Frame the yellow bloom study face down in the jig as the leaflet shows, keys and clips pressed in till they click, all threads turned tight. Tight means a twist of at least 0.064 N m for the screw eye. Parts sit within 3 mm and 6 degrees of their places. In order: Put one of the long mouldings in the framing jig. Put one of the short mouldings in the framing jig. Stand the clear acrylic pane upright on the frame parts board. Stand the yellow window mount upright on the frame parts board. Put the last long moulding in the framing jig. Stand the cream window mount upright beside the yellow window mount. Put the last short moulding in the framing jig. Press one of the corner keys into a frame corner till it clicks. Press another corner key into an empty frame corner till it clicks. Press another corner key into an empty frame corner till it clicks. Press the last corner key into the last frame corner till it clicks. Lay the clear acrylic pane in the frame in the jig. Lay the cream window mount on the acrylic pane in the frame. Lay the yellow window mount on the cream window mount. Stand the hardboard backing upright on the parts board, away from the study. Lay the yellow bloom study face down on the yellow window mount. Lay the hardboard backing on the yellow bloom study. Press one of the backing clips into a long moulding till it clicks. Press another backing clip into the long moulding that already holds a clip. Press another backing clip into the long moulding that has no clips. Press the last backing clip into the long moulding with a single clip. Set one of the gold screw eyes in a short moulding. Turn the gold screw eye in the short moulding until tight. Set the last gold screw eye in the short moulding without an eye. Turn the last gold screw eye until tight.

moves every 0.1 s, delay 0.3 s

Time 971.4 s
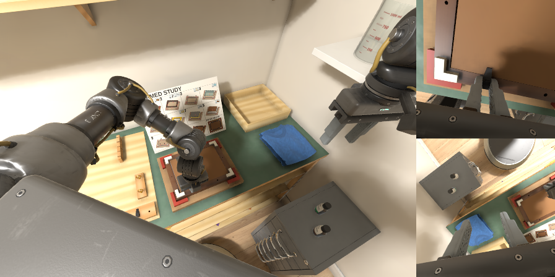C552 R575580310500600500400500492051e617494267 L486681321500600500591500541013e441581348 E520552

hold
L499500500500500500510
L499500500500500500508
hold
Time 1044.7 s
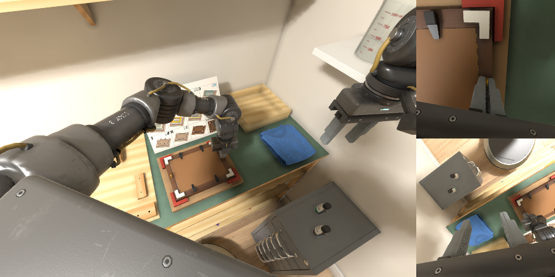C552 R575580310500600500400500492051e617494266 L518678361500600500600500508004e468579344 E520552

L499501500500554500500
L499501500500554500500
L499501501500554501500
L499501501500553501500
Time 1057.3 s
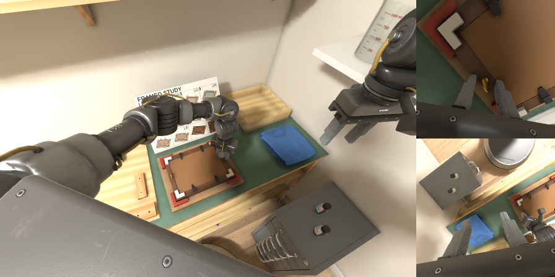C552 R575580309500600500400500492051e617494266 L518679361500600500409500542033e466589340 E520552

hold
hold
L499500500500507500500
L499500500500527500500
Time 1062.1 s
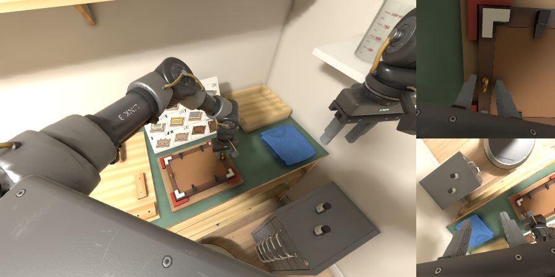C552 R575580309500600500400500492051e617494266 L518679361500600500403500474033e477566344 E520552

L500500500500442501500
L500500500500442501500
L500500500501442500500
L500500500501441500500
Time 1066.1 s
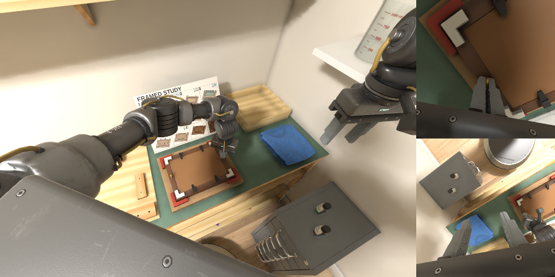C552 R575580309500600500400500492051e617494266 L518679361500600500406500535004e466590340 E520552

L499500500500557500500
L499500500500559500500
L499500501500559501500
L499500501500560500500
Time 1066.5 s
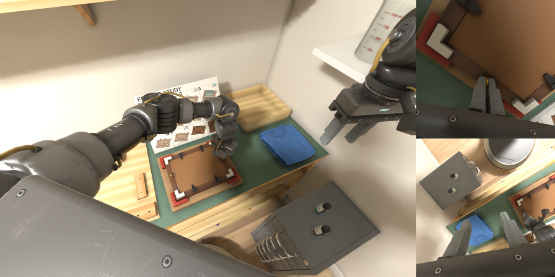C552 R575580310500600500400500492051e617494266 L518679361500600500430500572004e466588341 E520552

L498500501500560500500
L498500501500555500500e505485504
L498500502500541500500
L498500502500528500500
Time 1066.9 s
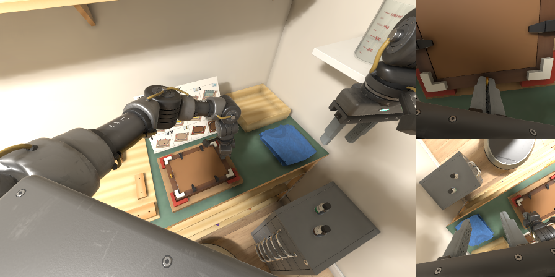C552 R575580310500600500400500492051e617494266 L518680361500600499506500600004e468584342 E520552

L498500502500521500500
L498500502500519500500
L499500502500519500500
L499500502500524500500
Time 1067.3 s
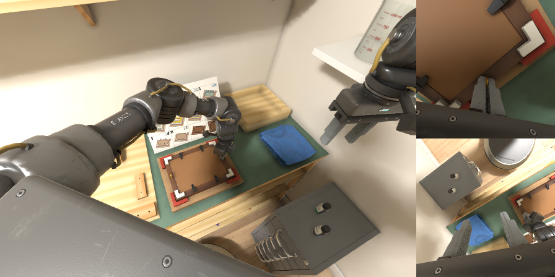C552 R575580310500600500400500492051e617494266 L518680360500600500556500583004e469579343 E520552

L499500502500538500500
L499500502500547500500
L499500502500540500500
L499500503500528500500
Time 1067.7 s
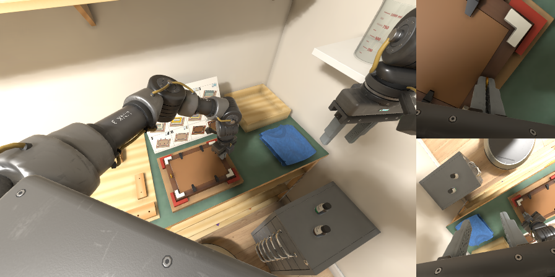C552 R575580310500600500400500492051e617494266 L518680360500600500579501562004e470577344 E520552

L499500503500521500500
L499500503500520500500
L499500502500520500500e505493501
L499500502500524500500
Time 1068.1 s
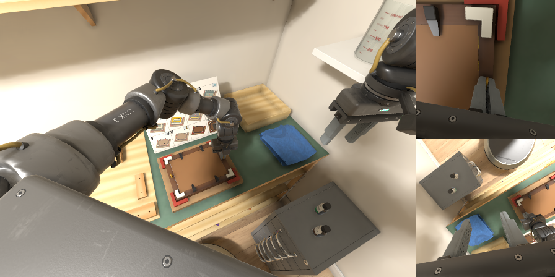C552 R575580310500600500400500492051e617494266 L518680360499600500599501516004e472574344 E520552

L499500502500538500500
L500500502500551500500e501497499
L500500502500558500500e501502500
L500500502499559500500e498502499
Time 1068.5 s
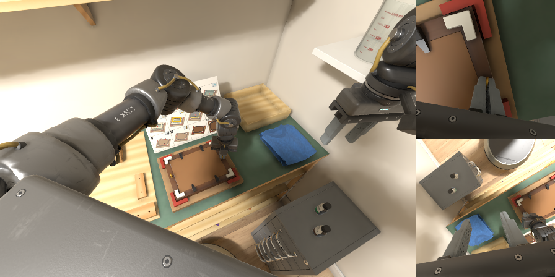C552 R575580310500600500400500492051e617494266 L518679360500600500599500484004e473571344 E520552

L500500502500559499500e500499501
L500500502500559499500e502498501
L501500502500559500500e501498499
L501500501500559500500e500501499
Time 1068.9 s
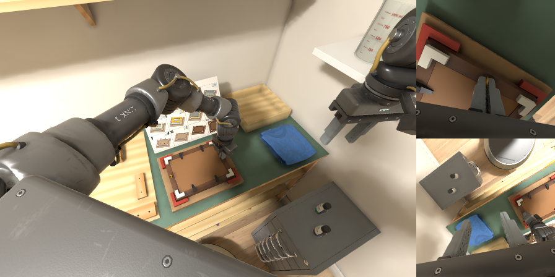C552 R575580310500600500400500492051e617494266 L518680360499600500558500418004e474571344 E520552

L501500501500560500500e499501499
L501500501500552500500
L500500500500531500500e501499500
hold
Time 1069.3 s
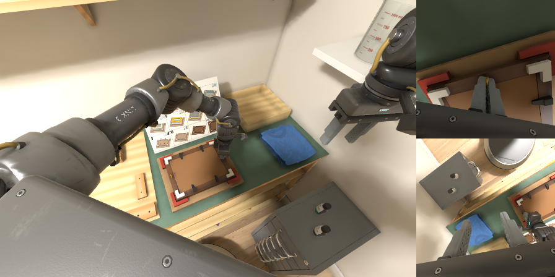C552 R575580310500600500400500492051e617494266 L518680361499600500479500402004e474571344 E520552

L500500500500502500500
hold
hold
L500500500500507500500e499502500
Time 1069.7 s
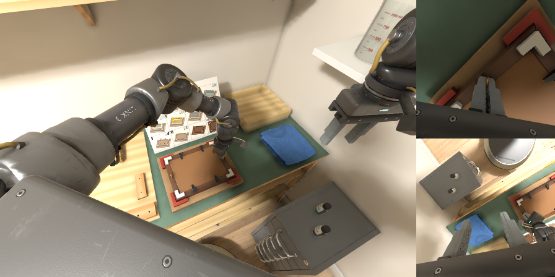C552 R575580309500600500400500492051e617494266 L518680361500600500444500417004e474570344 E520552

L500500500500515500500
L500500500500519500500e500500500
L500500500500520500500
L500500500500520500500
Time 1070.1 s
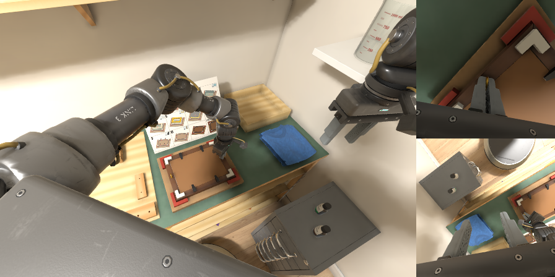C552 R575580310500600500400500492051e617494266 L518680361500600500439500421004e474571344 E520552

L500500500500520500500
L500500499500520500500
L500500499500519500500
L500500500500512500500
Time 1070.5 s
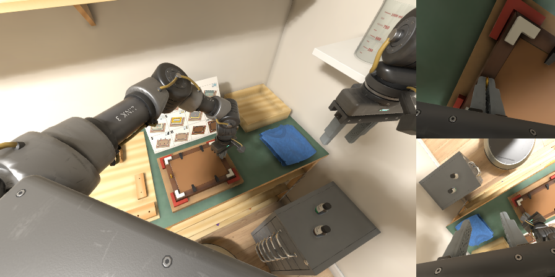C552 R575580309500600500400500492051e617494266 L518680361500600500419500441004e474570344 E520552

hold
L500500500500501501500
hold
hold
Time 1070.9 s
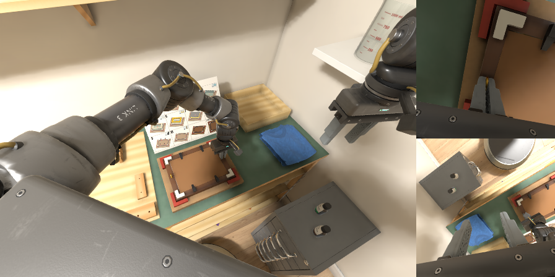C552 R575580309500600500400500492051e617494266 L518680361500600500409500459004e475568344 E520552

L500500500500500500517
hold
hold
hold
